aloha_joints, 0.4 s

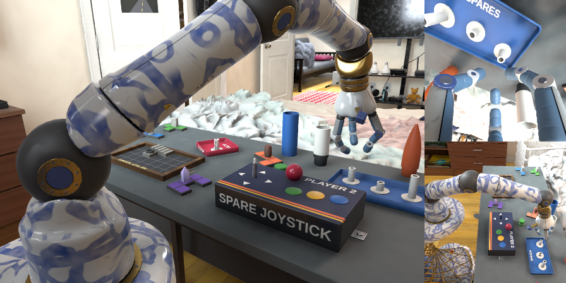R joints 56 52 35 62 -31 61 -87, 571 -397 100, 19 -13 -97, 43 90 -3, 35, tips 0 -25 146, 22 13 146, -22 13 146. Torso joints 510. Base. Camera -249 -310 367, 90 31 -31, 32 -95 -4
[0.971, 0.905, 0.618, 1.082, -0.540, 1.065, -1.517, 0.24, 0.000, -0.025, 0.146, 0.022, 0.013, 0.146, -0.022, 0.013, 0.146, 0.510, 0.000, 0.000, 0.000]

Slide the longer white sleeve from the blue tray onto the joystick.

[0.949, 0.969, 0.635, 0.965, -0.543, 1.187, -1.654, 0.24, 0.000, -0.025, 0.146, 0.022, 0.013, 0.146, -0.022, 0.013, 0.146, 0.510, 0.000, 0.000, 0.000]
